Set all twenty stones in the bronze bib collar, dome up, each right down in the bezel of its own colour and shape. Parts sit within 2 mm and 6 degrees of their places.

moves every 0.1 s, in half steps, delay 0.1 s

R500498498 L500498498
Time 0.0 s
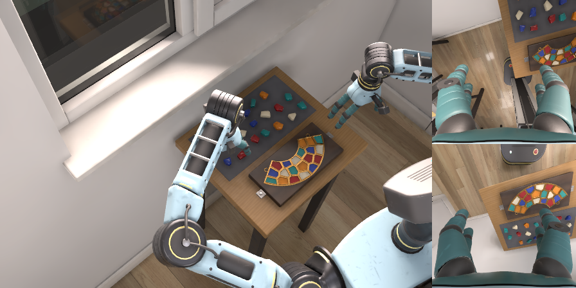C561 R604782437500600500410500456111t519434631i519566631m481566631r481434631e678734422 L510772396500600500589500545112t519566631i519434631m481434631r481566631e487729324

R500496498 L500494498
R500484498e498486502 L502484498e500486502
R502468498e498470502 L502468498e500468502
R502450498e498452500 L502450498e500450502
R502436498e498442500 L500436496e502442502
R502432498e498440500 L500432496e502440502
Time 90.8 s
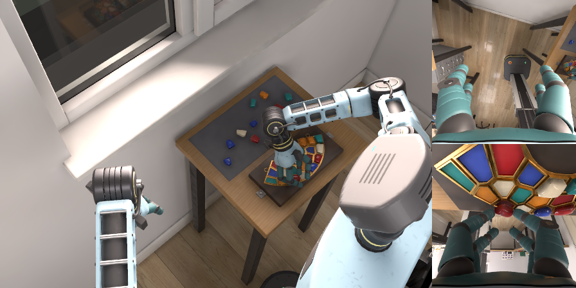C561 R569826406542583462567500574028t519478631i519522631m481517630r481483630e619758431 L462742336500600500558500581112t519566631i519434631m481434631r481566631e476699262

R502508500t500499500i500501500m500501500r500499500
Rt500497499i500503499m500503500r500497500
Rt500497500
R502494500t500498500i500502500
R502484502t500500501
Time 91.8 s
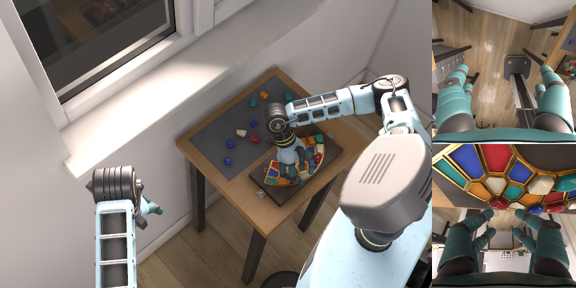C561 R572824409542583462566500575033t519476631i519525631m481523631r481476631e622755432 L462742336500600500558500581112t519566631i519434631m481434631r481566631e476699262

R514508514m500501500
R509508507
hold
hold
hold
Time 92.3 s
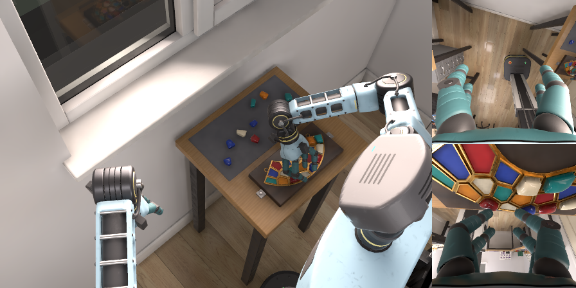C561 R573825411542583462566501575034t519475631i519525631m481524631r481476631e623754432 L462742336500600500558500581112t519566631i519434631m481434631r481566631e476699262

hold
R502500500t500501500
R502498500
R500490502502504498500
R494484503502510500500t500504500i500496500m500497500r500503500
R482484512502530500500t500503500i500495499m500495499r500505499
R467486522504552502500i500495499m500495499r500506499
R451492538506580503500t500501500i500498500m500498500r500503500
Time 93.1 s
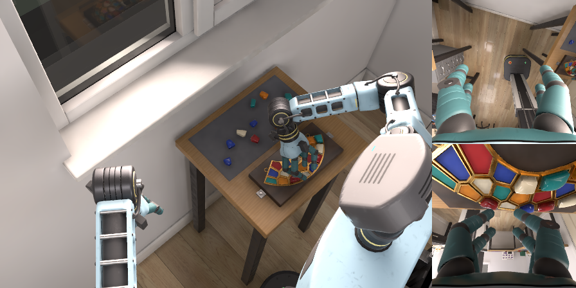C561 R572823413539583460572500569027t519478631i519522631m481522631r481479631e624753433 L462742336500600500558500581112t519566631i519434631m481434631r481566631e476699262

R435496550507602505500t500503499i500496499m500497499r500504499
R424498561508616503500t500500501i500501501m500501501r500498501
R417500566510626503500
R415500570510630501500t500499501
R412500572512632499500
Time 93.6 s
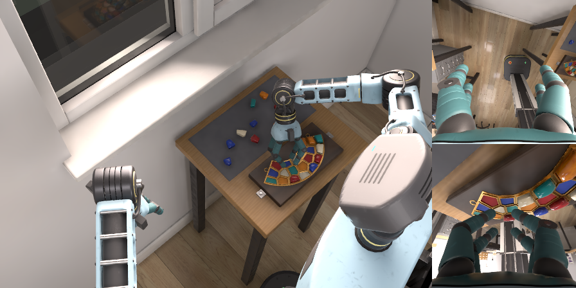C561 R559823422508585449599499514025t519479631i519520631m481520631r481480631e626751433 L462742336500600500558500581112t519566631i519434631m481434631r481566631e476699262

R412498572510632499500r500499500
R412498574510632497500
R412498576508632497500
R414498578509630495500
R418498574507624495500
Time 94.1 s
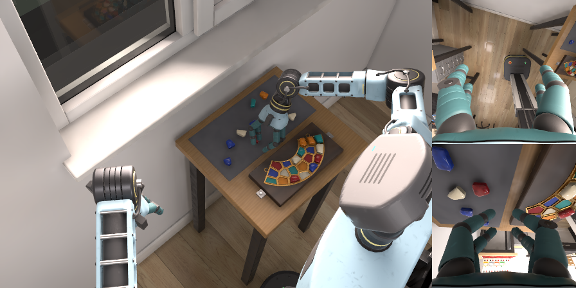C561 R541823437470589466573499432026t519479632i519521631m481521631r481479631e627750433 L462742336500600500558500581112t519566631i519434631m481434631r481566631e476699262

R425498567505614495500
R441502553504590497500
R457506539504566499500
R475516523502540498500
R489524511502522500500
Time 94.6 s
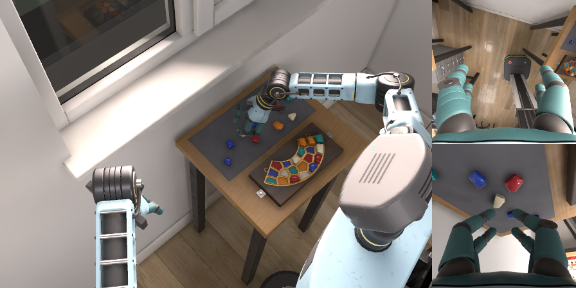C561 R527824451459591496508500400026t519479632i519521631m481521631r481479631e621755432 L462742336500600500558500581112t519566631i519434631m481434631r481566631e476699262

R496530503
R500528500
R500520498
R500512498
hold
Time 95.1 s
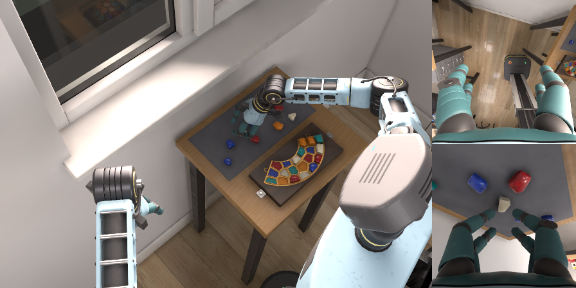C561 R526829452459591499502500400026t519479632i519521631m481521631r481479631e619757432 L462742336500600500558500581112t519566631i519434631m481434631r481566631e476699262

hold
hold
hold
R502510498
R502518498
R502524498
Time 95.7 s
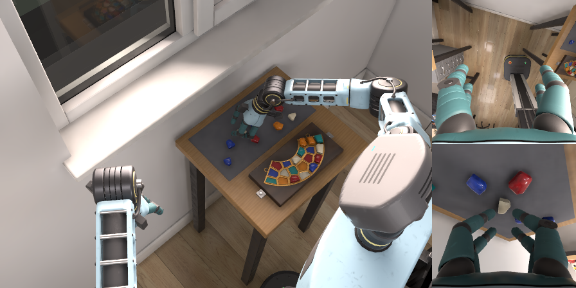C561 R526830452459591499502500400026t519479632i519521631m481521631r481479631e619758431 L462742336500600500558500581112t519566631i519434631m481434631r481566631e476699262

R500520498t500501500i500499500m500499500r500501500
R500514498
Rt500506500i500494500m500495500r500506500
Rt500506500m500495500
Rt500506500i500494500m500495500r500506500
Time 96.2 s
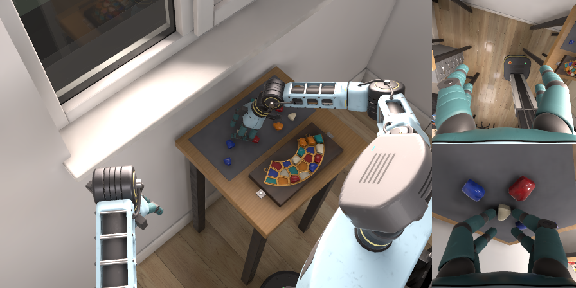C561 R526834452459591499502500400023t519480632i519520631m481520631r481480631e618759431 L462742336500600500558500581112t519566631i519434631m481434631r481566631e476699262

Rt500503499i500497499m500498499r500503499
Rt500503498i500495498m500497498r500503498
R502498498t500505498i500493497m500495498r500505498
R502492498i500493498r500504499
R502476498m500497500
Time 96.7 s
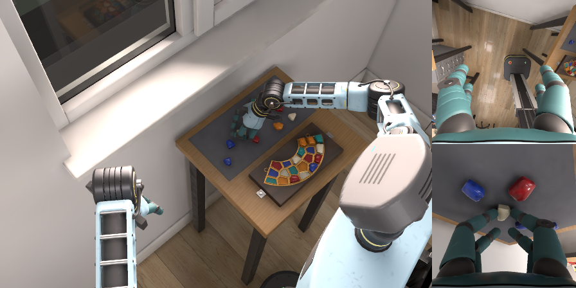C561 R526834452459591499502500400017t518484631i519517631m481514630r481486630e618759431 L462742336500600500558500581112t519566631i519434631m481434631r481566631e476699262

R502460496500496500500
R507448493500486500500
R512446485500470500500
R523456475500448500500
R532470466500426500500
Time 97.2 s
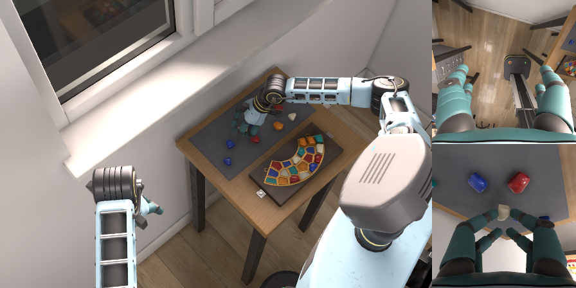C561 R527827451459591497508500400016t518484631i519517631m481511630r481489630e620756432 L462742336500600500558500581112t519566631i519434631m481434631r481566631e476699262

R539482459500410500500
R544492455498402500500
R548496454498398500500
R548498454498398500500
R550498456500396500500
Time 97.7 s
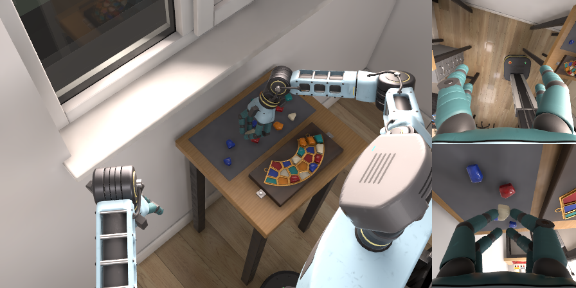C561 R535823442469592474565500424016t518484631i519517631m481511630r481489630e622753433 L462742336500600500558500581112t519566631i519434631m481434631r481566631e476699262

R550498456500396500500
R552498458500396500500
R552498458498398500500
R553500460498398498500
R553498462500398498500
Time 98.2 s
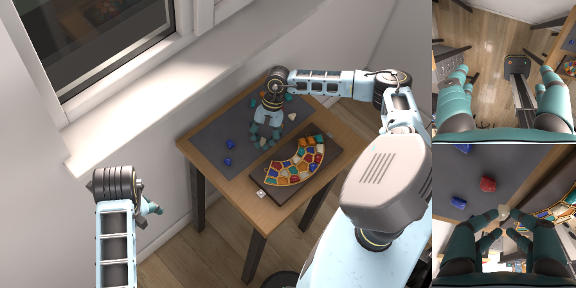C561 R545823434493591460599500484016t518484631i519517631m481511630r481489630e619753434 L462742336500600500558500581112t519566631i519434631m481434631r481566631e476699262

R553500464500396498500
R551498466500396500500
R551498466498396500500
R550498468498398500500
R550498468500398498500
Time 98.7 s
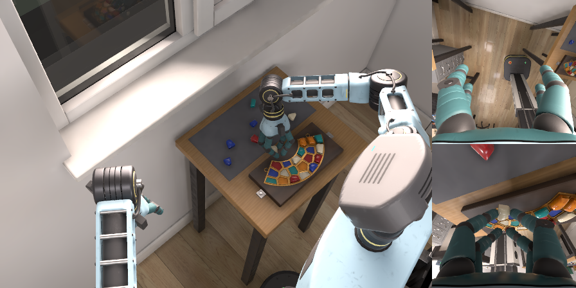C561 R556823427521592465585500552016t518484631i519517631m481511630r481489630e618753434 L462742336500600500558500581112t519566631i519434631m481434631r481566631e476699262

R550500470500398498500
R548500470500398498500
R546498471500398500500
R544498471500398500500
R544498471498398500500
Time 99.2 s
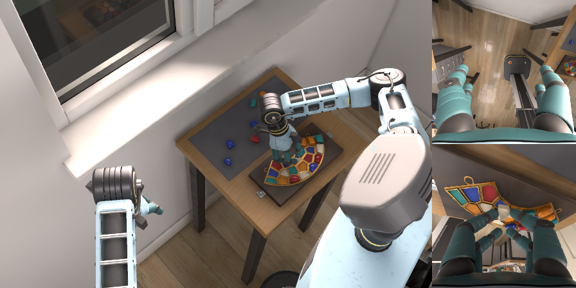C561 R565823422538591485539499592016t518484631i519517631m481511630r481489630e618752434 L462742336500600500558500581112t519566631i519434631m481434631r481566631e476699262

R544498471498398498500
R542498471498398498500
R538498472500400498500
R535500474500406500500
R531502478500420500500
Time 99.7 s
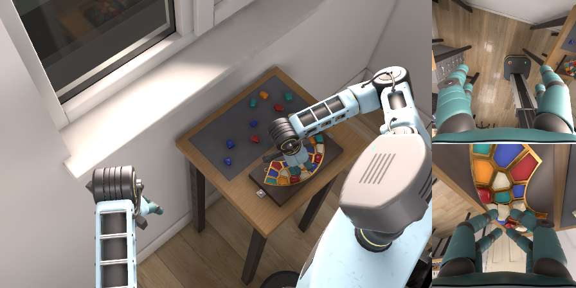C561 R573823418539591512470500595016t518484631i519517631m481511630r481489630e621751434 L462742336500600500558500581112t519566631i519434631m481434631r481566631e476699262

R523504481498438500500
R516510488500462498500
R507514493
R504518497500492500500
R502516498
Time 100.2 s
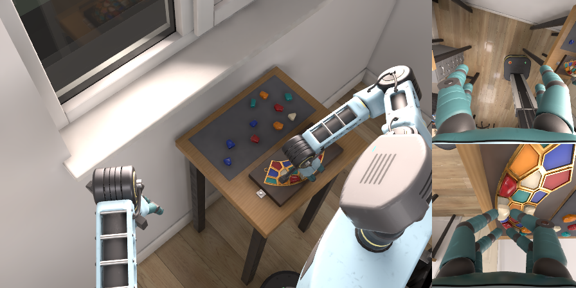C561 R577824415531591527435500576016t518484631i519517631m481511630r481489630e624750434 L462742336500600500558500581112t519566631i519434631m481434631r481566631e476699262

R502512498
hold
hold
hold
hold
